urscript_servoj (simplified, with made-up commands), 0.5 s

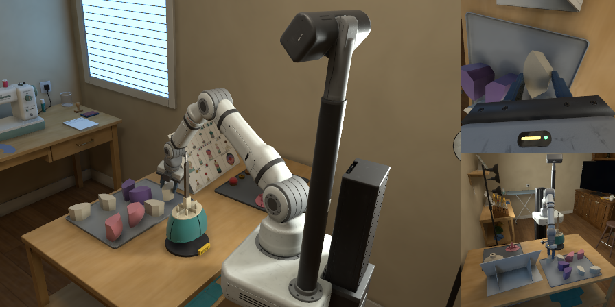R joints 20 56 84 -3 22 60, 702 -236 84, 27 -12 -95, -94 -23 -24, 49. Torso joints 599. Base. Camera -305 964 977, 46 -78 -42, -86 -52 4
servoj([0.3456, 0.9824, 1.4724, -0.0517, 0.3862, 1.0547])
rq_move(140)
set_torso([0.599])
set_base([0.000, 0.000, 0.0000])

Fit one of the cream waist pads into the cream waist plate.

servoj([0.3465, 1.0002, 1.4664, -0.0574, 0.3760, 1.0553])
rq_move(154)
